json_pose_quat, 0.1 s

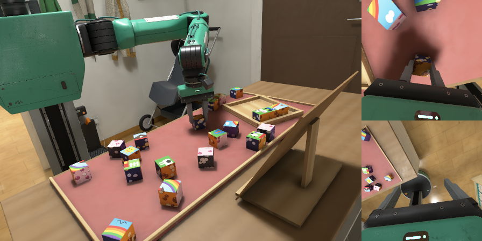R 515 -199 330, 0 0 -100, 0 -100 0, 110. L 404 450 44, -1 1 -100, -25 -97 -1, 39. Base. Camera 1077 73 385, -83 38 -41, 46 88 -11
{"right": {"position": [0.515, -0.199, 0.330], "rotation": [0.001, 1.000, 0.000, -0.001], "gripper": 0.110}, "left": {"position": [0.404, 0.450, 0.044], "rotation": [0.006, -0.992, 0.127, 0.003], "gripper": 0.039}, "base": [0.000, 0.000, 0.000]}

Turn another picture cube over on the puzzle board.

{"right": {"rotation": [0.000, 1.000, 0.000, -0.001]}, "left": {"position": [0.404, 0.450, 0.046], "gripper": 0.035}}
